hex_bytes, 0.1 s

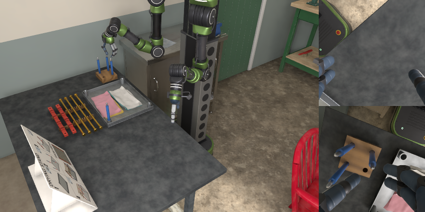R -350 916 1813, 0 100 0, 87 0 -50, 35, tips 0 -26 145, 12 26 146, -12 26 147. L 79 956 1192, -1 100 0, -17 0 -99, 113, tips 0 66 146, 12 -64 146, -12 -64 147. Base. Camera 1918, 0 61 80, 100 0 0

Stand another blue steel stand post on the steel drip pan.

8007FB816800800800B868008008008008008008008008008008008008008008001B6800800800800800800800800800800800800
